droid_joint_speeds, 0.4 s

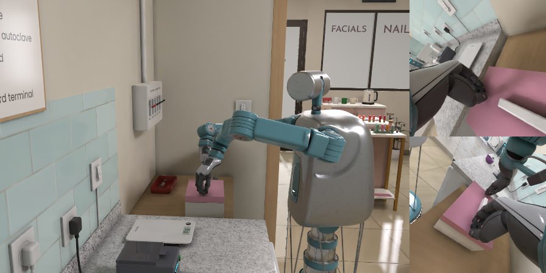R joints 81 34 -74 85 102 -69 -46, 512 -97 984, 1 -1 -100, 0 100 -1, 17, tips 15 32 124, 22 63 125, 4 65 125. L joints 112 6 -117 90 82 -94 141, 508 85 984, 0 0 -100, -50 -87 0, 17, tips 17 -30 124, 21 -61 125, 4 -63 125. Torso joints 319. Base. Camera 369 1535 1508, 9 -98 -20, -100 -10 1

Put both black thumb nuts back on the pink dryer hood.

[0.03, 0.22, -0.20, 0.81, -1.43, 0.29, 2.67, 0.98, 0.000, 0.000, 0.000, 0.000, 0.000, 0.000, 0.000, 0.000, 0.000, 0.08, 0.53, -0.06, 0.73, -0.81, 0.77, -1.12, 0.98, -0.001, -0.006, -0.001, 0.001, 0.001, -0.002, 0.000, 0.000, 0.000, 0.004, 0.000, 0.000, 0.000]
